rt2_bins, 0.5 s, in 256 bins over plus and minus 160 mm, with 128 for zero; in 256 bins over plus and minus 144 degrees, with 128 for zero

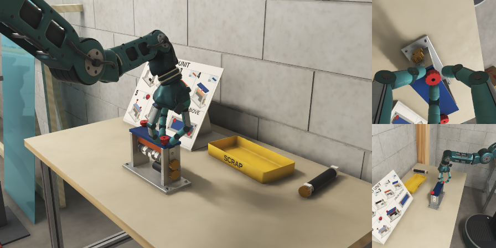R 609 5 154, -6 19 -98, -28 94 20, 31, tips 0 -24 151, 20 12 152, -20 12 152. Base. Camera -216 -612 552, 79 52 -33, 55 -83 0

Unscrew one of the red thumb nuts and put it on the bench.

0 127 129 128 128 128 72 198 128 128 128 129 129 128 126 129 128 128 128 128
